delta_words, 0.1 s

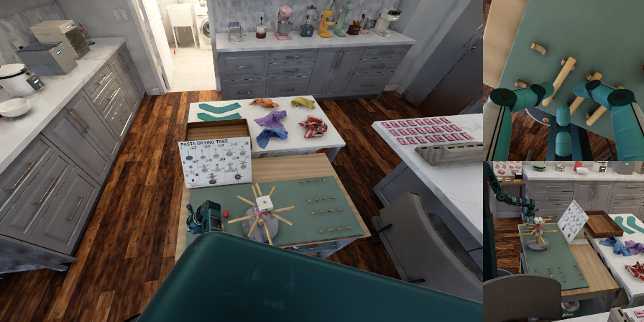R -192 895 296, 0 100 0, 99 0 12, 29, tips 0 -23 152, 20 11 153, -20 11 153. Base. Head -75 50. Camera 975, 0 77 64, 100 0 0

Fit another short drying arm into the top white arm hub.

R down 16 open 9t500494500i505503500m495503500 B500500500
